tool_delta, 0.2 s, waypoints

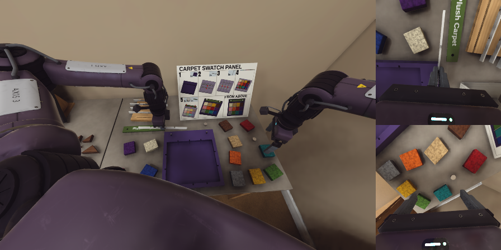R 352 486 265, 0 100 0, 41 0 91, 110. L -129 526 361, -3 100 1, -1 -1 100, 3. Base. Head 22 55. Camera 1430, 0 82 58, 100 0 0

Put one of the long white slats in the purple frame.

R500500500500500499500 L460470498500496506497 B500500500 E499500
